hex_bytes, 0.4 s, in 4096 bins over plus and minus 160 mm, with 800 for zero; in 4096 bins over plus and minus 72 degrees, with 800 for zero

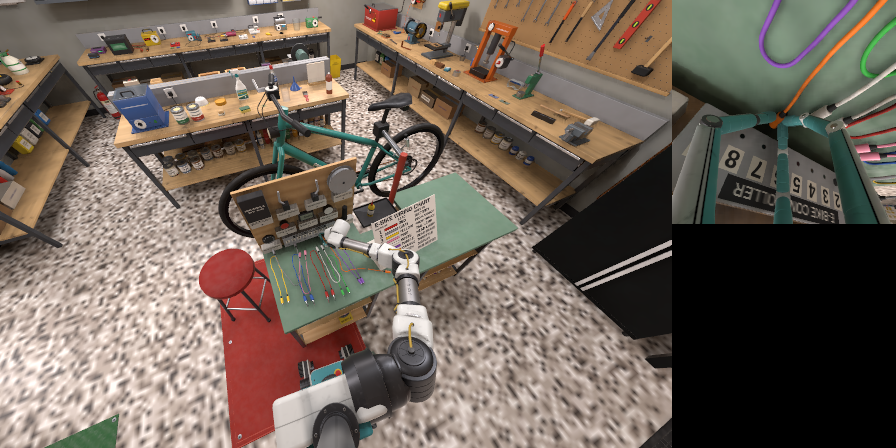R -89 1153 731, -36 87 34, -80 -10 -60, 5, tips 0 -19 198, 3 1 200, -5 0 200. Base. Camera 1167, -1 80 59, 100 1 0

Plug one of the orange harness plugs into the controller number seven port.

7D086075889480486DE828007C381985482D8327B6834833800800800
